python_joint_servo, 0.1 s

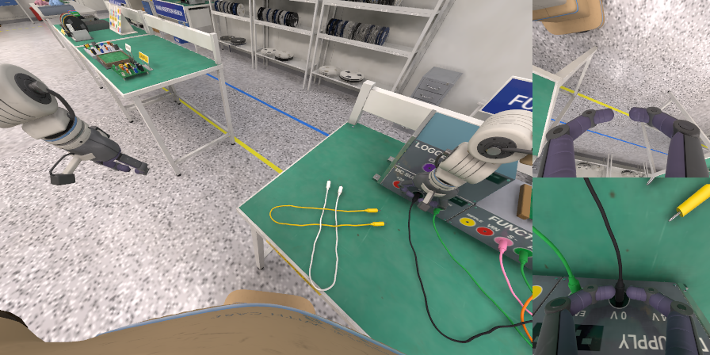R joints 104 48 -122 95 -66 -14 84, 460 -432 899, 26 -22 -94, 63 78 -1, 13, tips 0 -16 130, 0 14 130. L joints 142 62 -129 127 -73 9 56, 368 372 1043, 29 -3 -96, 10 99 0, 19, tips 0 18 130, 0 -17 130. Torso joints 518. Base. Camera 97 8 1384, 64 6 -77, 10 -99 0
right.servo_j([1.811, 0.844, -2.122, 1.661, -1.148, -0.239, 1.472])
right.gripper.move(0.013)
right.move_thumb(0.000, -0.016, 0.130)
right.move_index(0.000, 0.014, 0.130)
left.servo_j([2.486, 1.081, -2.245, 2.225, -1.276, 0.150, 0.976])
left.gripper.move(0.019)
left.move_thumb(0.000, 0.018, 0.130)
left.move_index(0.000, -0.017, 0.130)
torso.move(0.518)
base.move(0.000, 0.000, 0.000)

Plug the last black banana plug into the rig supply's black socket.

right.servo_j([1.845, 0.862, -2.108, 1.724, -1.191, -0.236, 1.509])
right.gripper.move(0.020)
right.move_thumb(0.000, -0.019, 0.130)
right.move_index(0.000, 0.018, 0.131)
left.servo_j([2.487, 1.083, -2.245, 2.228, -1.277, 0.151, 0.977])
left.move_index(0.000, -0.017, 0.131)
base.move(0.000, 0.000, 0.001)
